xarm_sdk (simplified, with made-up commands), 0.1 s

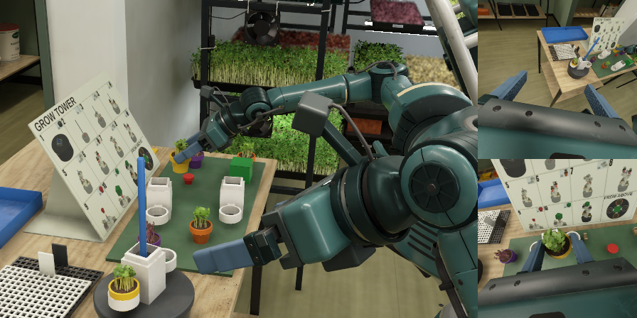R 490 -534 161, 78 -8 -62, -10 -100 0, 49. L 384 271 439, 63 -54 -56, -66 -75 0, 110. Base. Camera 424 759 737, -5 -91 -41, -100 3 4
right.set_servo_cartesian([490.1, -534.2, 161.5, -180.0, -51.8, -5.6])
right.set_gripper_position(378)
left.set_servo_cartesian([384.0, 270.6, 439.0, -179.5, -55.9, -41.5])
left.set_gripper_position(850)
base.move(0.0, 0.0, 0.0)

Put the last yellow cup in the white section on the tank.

right.set_servo_cartesian([492.6, -477.5, 171.5, -180.0, -51.8, 1.9])
right.set_gripper_position(358)
left.set_servo_cartesian([384.0, 270.7, 439.1, -179.5, -55.9, -41.5])
